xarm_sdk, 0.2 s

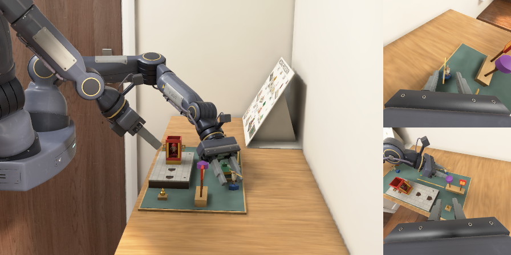R 461 -215 165, 64 29 -71, 42 -91 0, 26. L 659 -112 34, 39 -63 -67, -85 -53 0, 42. Base. Camera 627 -1510 550, -5 96 -26, 100 6 1
right.set_servo_cartesian([461.1, -215.0, 165.0, -180.0, -45.1, 24.6])
right.set_gripper_position(201)
left.set_servo_cartesian([658.6, -111.9, 34.4, 180.0, -48.1, -58.2])
left.set_gripper_position(322)
base.move(0.0, 0.0, 0.0)

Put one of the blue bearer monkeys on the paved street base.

right.set_servo_cartesian([461.1, -215.0, 164.9, -180.1, -45.1, 24.6])
left.set_servo_cartesian([662.2, -117.2, 29.6, 180.0, -48.2, -58.2])
